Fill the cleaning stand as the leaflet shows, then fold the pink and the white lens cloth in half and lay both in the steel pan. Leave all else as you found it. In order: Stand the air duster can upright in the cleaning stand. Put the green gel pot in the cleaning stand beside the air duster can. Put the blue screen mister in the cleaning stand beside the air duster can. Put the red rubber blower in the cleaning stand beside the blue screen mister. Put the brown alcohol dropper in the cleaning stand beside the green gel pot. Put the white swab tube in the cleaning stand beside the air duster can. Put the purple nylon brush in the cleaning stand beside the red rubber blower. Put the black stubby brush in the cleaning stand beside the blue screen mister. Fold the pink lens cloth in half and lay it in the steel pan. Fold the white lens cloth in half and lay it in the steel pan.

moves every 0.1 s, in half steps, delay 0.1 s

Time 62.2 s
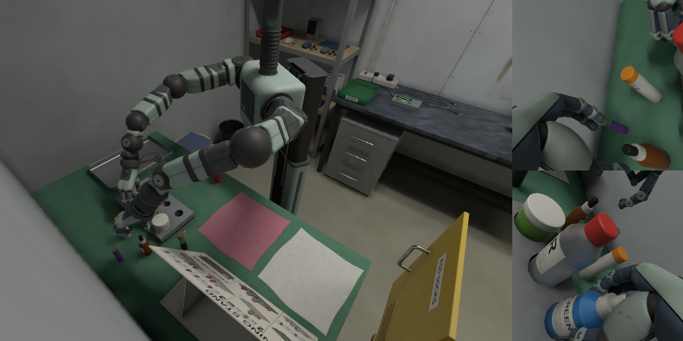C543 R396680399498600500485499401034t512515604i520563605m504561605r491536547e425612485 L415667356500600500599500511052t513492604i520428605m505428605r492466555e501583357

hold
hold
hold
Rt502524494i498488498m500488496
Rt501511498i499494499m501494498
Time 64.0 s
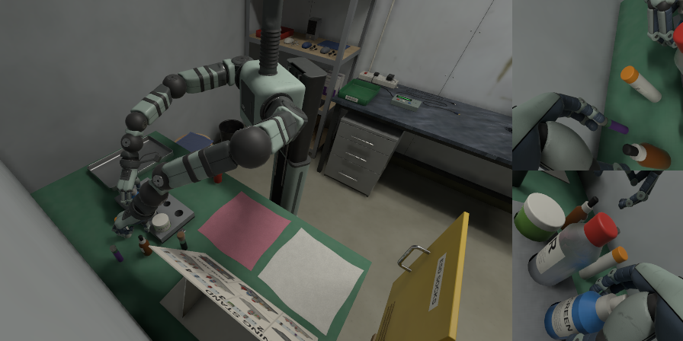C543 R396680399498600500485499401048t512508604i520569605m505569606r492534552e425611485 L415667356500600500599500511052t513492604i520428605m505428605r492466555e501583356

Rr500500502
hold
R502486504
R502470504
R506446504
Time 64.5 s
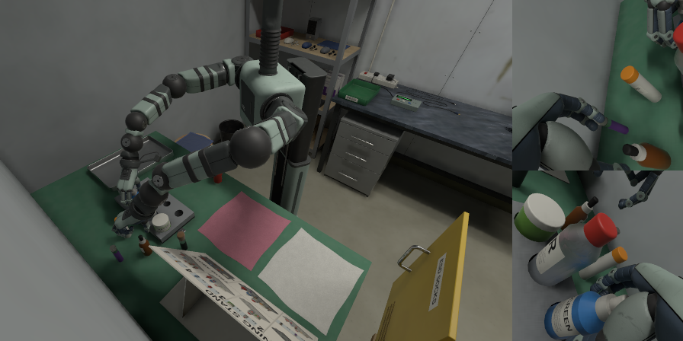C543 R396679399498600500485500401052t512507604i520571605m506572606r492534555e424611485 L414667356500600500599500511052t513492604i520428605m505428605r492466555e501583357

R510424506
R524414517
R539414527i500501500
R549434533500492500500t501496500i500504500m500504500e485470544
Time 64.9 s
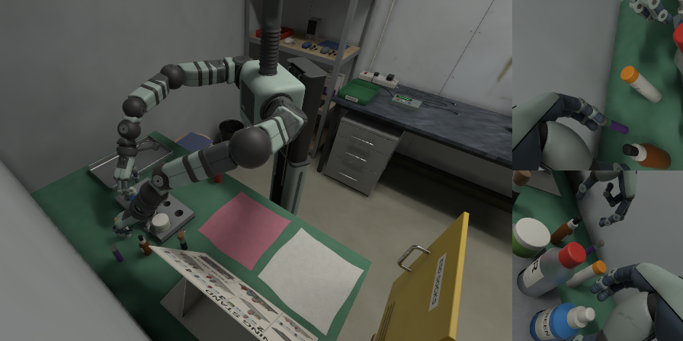C543 R398664400497600500485499401052t512507604i520571605m506572606r492534555e423602489 L415667356500600500599500511052t513492604i520428605m505428605r492466555e501583357

R551454535500480500500t501493500i500507500m500507500
R551474535500470498500
R549482533502466498500
R555488538502466498500t500499500
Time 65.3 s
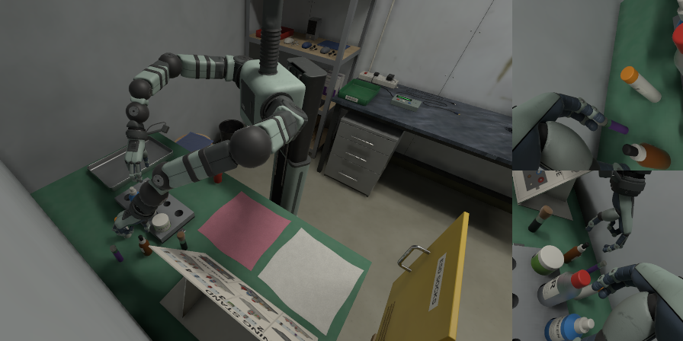C543 R409653407497600499498499400064t513501604i520577605m506578606r492534555e420596498 L415667356500600500599500511052t513492604i520428605m505428605r492466555e501583356

R565492544500466498500
R575496548500466498500e491506536
R581498552500464500500e493506534
R581500552500464500500e495502530
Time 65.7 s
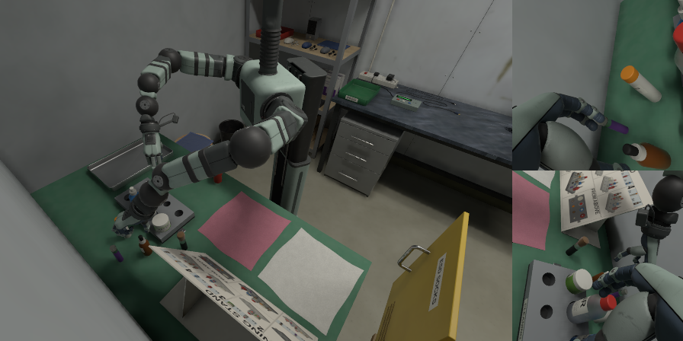C543 R423652415498600499524500403066t513500604i520578605m506579605r492534555e418595506 L415667356500600500599500511052t513492604i520428605m505428605r492466555e501583356

R581498552500464498500e495502530
R581498552502466498500e497504520
R579500550502466498500
R571500546500464498500
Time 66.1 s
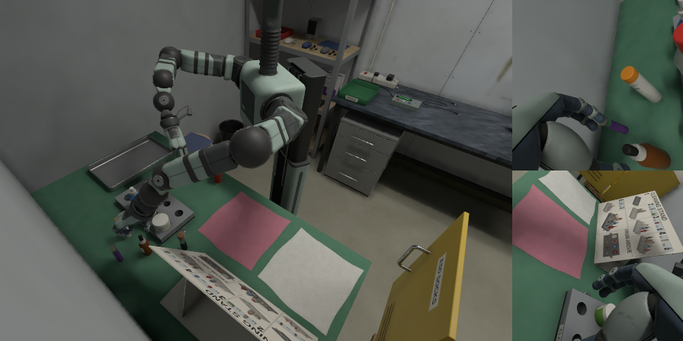C543 R440652426498600499549500413066t513500604i520578605m506579605r492534555e417595513 L415667356500600500599500511052t513492604i520428605m505428605r492466555e501583357

R559502540500466498500
R551504533502464498500
R547504531502464500500
R553512533500474500500e498512498
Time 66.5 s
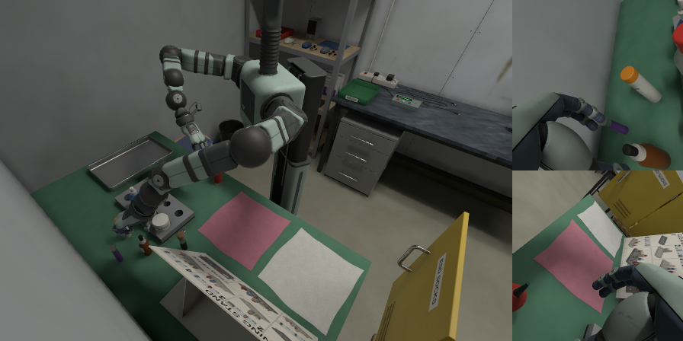C543 R454652435500600500570500429066t513500604i520578605m506579605r492534555e417595515 L415667356500600500599500511052t513492604i520428605m505428605r492466555e501583357

R563524540
R549530535
R525532521
R510524508
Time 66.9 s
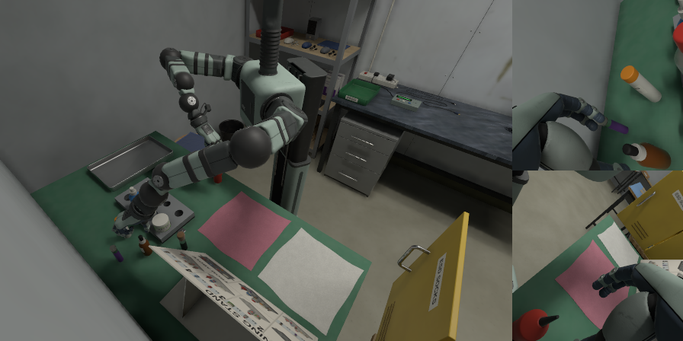C543 R465657442499600500578500438066t513500604i520578605m506579605r492534555e416598515 L415667356500600500599500511052t513492604i520428605m505428605r492466555e501583357

R502510502
hold
hold
R498516504
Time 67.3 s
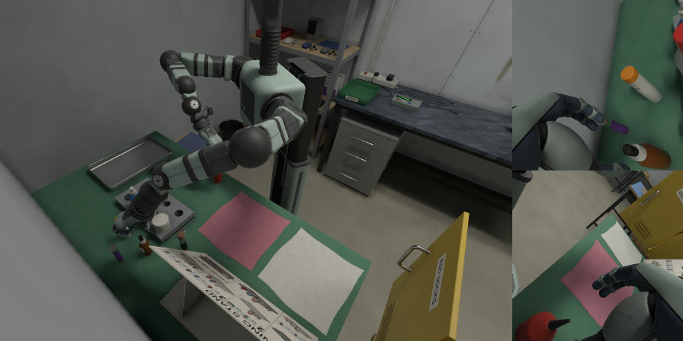C543 R466660442500600500578500437066t513500604i520578605m506579605r492534555e416600515 L414667356500600500599500511052t513492604i520428605m505428605r492466555e501583357

R496536506500498500500
R496554506
R496566504e496548496
R500570502e500556494
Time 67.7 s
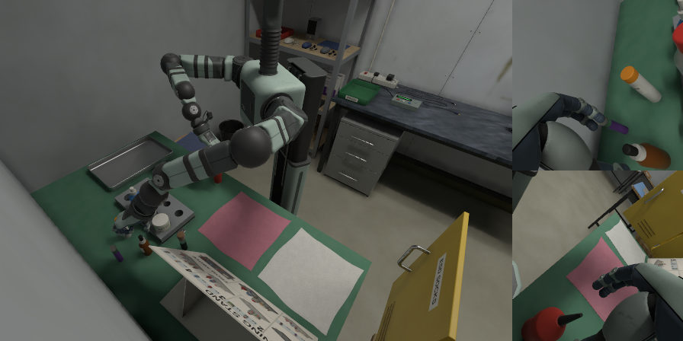C543 R465667443500600500579500438066t513500604i520578605m506579605r492534555e416604515 L415667356500600500599500511052t513492604i520428605m505428605r492466555e501583357

R502568504500500500500t500502500i500499500m500499500e502546496
R502554504t500505500i500495500m500495500e502532496
R502540502t500505500e502524500
R502520502t500503500i500499500m500499500
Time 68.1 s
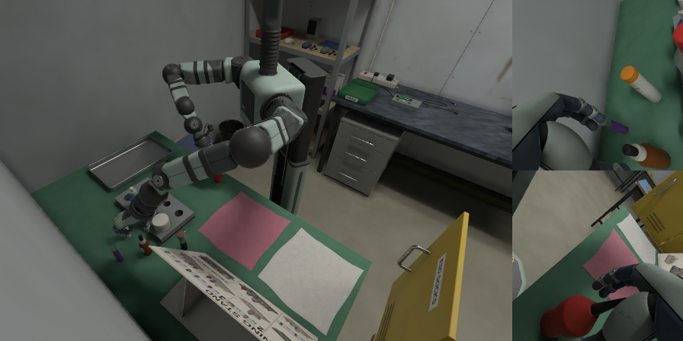C543 R465682443500600500579500438062t513502604i520577605m506577606r492534555e416614514 L414667356500600500599500511052t513492604i520428605m505428605r492466555e501583357

Rt500507500i500498500m500497499r500500499
Rt500501500i500499500m500499500r500500501
Rt500501500m500499500r500500501
Rt500501500i500496500m500496500
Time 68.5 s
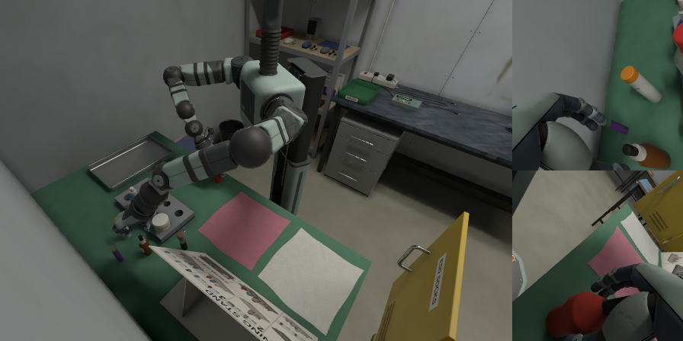C543 R465684443500600500579500438053t513507604i520573605m506573605r492534555e416615514 L415667356500600500599500511052t513492604i520428605m505428605r492466555e501583357

Rt500504500i500498500m500498500r500500499
Rt500501500r500500499
Rt500502500i500497500m500497500r501500500
Ri500499500m500499500r500500501
Rt500506500i500498500m500497500r500500499
Rt500501500m500499500r499500500
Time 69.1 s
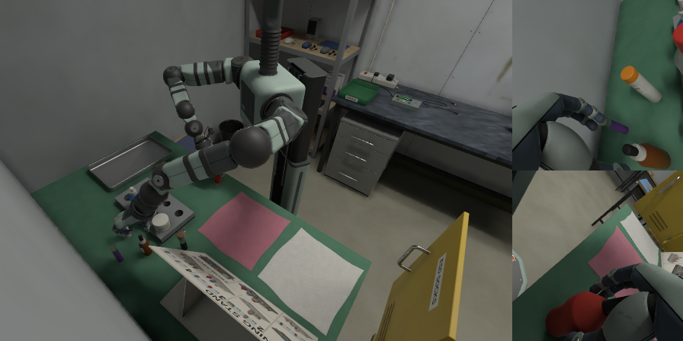C543 R465684443500600500579500438047t513510604i520569605m505569605r492534555e416615514 L415667356500600500599500511052t513492604i520428605m505428605r492466555e501583357

Rt500501500
Rt500504500i500497500m500497500r500500499
Rt500506500i500496500r500500497
Rt500502500i500498500r500500501
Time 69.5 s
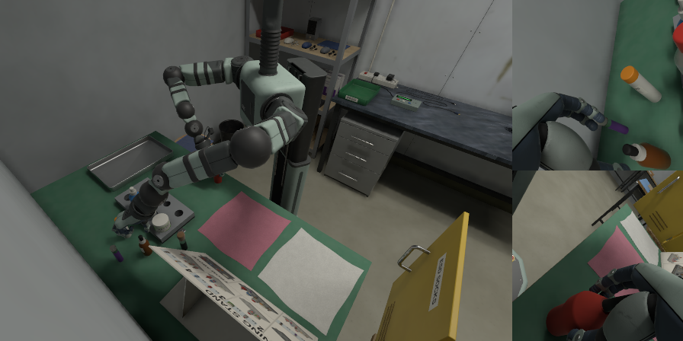C543 R465684443500600500579500438041t513514604i520567605m505567605r491534554e416615514 L415667356500600500599500511052t513492604i520428605m505428605r492466555e501583357

hold
Rt500504500i500497500m500498500r500500501
Rt500509499i500496500m500496499r500500498
hold
Rt500509498i500495499m500495499r500500498
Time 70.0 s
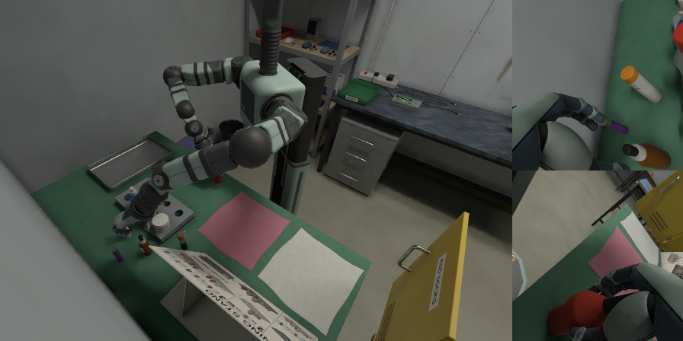C543 R465684443500600500579500438037t513516605i520566606m505565605r491534554e416615514 L415667356500600500599500511052t513492604i520428605m505428605r492466555e501583357

Ri499494499r500500498
R502496502t501508499m500495499r500500498
R502482502r500500498
R500460502
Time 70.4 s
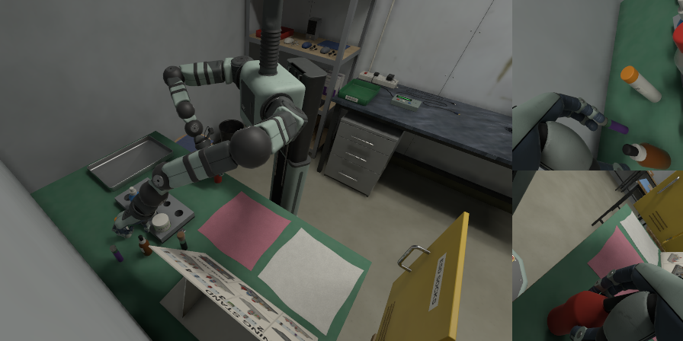C543 R465684443500600500578500438035t513517604i520564605m506564605r491534551e416615514 L415667356500600500599500511052t513492604i520428605m505428605r492466555e501583357

R498434500r500501498
R492416498500502500500e496452508
R474422491500508500500
R454442483500514500500r500501498
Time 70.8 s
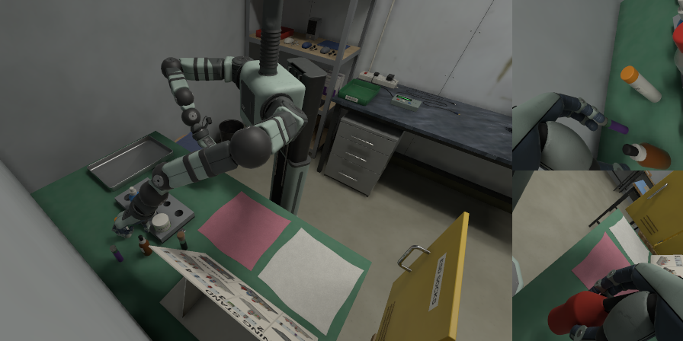C543 R464669442500600500578500437034t513517604i519564605m506563605r491535549e416607515 L415667356500600500599500511052t513492604i520428605m505428605r492466555e501583357

R435468474500524500500
R421488470500532500500t501509498i500495499m500496499r500501498
R409498465500536500500e498504506
R403500463500536500500e498508498
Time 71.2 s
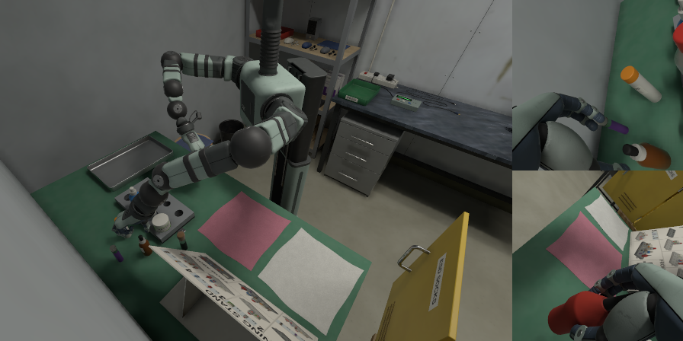C543 R448663436500600500564500423033t513518604i520564605m506563605r491536547e416601518 L414667356500600500599500511052t513492604i520428605m505428605r492466555e501584357

R403500461500536500500e498504490
R403500461500536502500e498502484
R403498461500536502500
R403498461500536500500
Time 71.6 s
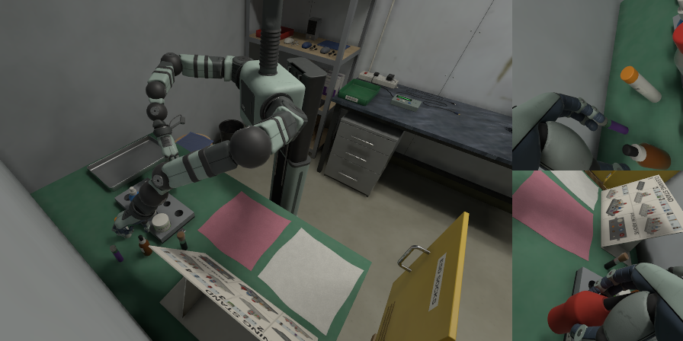C543 R426664428500600501540500409032t513518604i520563605m506563605r491536547e416602516 L414667356500600500599500511052t513492604i520428605m505428605r492466555e501583357

R403498459498538502500
R405500461498538502500
R415500468500536502500
R429500472500536502500e507508460
